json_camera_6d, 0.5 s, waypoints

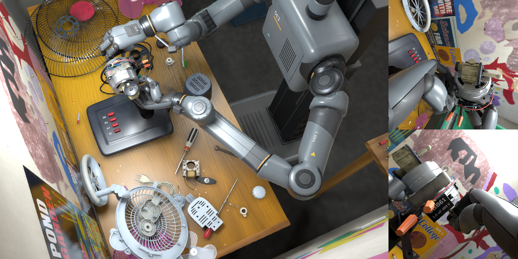R -256 -220 1153, -66 39 64, -63 18 -76, 0, tips 15 45 121, 24 50 124, 6 49 121, -14 43 56. L -175 -149 1149, -61 -79 -4, 67 -49 -55, 0, tips 15 -41 105, 24 -50 106, 6 -44 69, -13 -42 61. Base. Camera 1384, 4 -38 -93
{"right": {"position": [-0.256, -0.220, 1.153], "rotation": [0.408, 0.905, -0.124, -0.630, 0.180, -0.755], "gripper": 0.000, "thumb": [0.015, 0.045, 0.121], "index": [0.024, 0.050, 0.124], "middle": [0.006, 0.049, 0.121], "ring": [-0.014, 0.043, 0.056]}, "left": {"position": [-0.175, -0.149, 1.149], "rotation": [-0.414, 0.364, -0.834, 0.674, -0.494, -0.550], "gripper": 0.000, "thumb": [0.015, -0.041, 0.105], "index": [0.024, -0.050, 0.106], "middle": [0.006, -0.044, 0.069], "ring": [-0.013, -0.042, 0.061]}, "base": [0.000, 0.000, 0.000]}

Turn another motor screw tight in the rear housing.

{"right": {"position": [-0.255, -0.220, 1.151], "rotation": [0.409, 0.904, -0.122, -0.629, 0.182, -0.755], "gripper": 0.000, "thumb": [0.022, 0.072, 0.106], "index": [0.023, 0.032, 0.115], "middle": [0.006, 0.041, 0.116], "ring": [-0.013, 0.043, 0.057]}, "left": {"position": [-0.173, -0.149, 1.146], "rotation": [-0.508, 0.668, -0.544, 0.387, -0.387, -0.837], "gripper": 0.007, "thumb": [0.017, -0.031, 0.107], "index": [0.025, -0.066, 0.109], "middle": [0.006, -0.044, 0.075], "ring": [-0.013, -0.040, 0.066]}, "base": [0.000, 0.000, 0.000]}
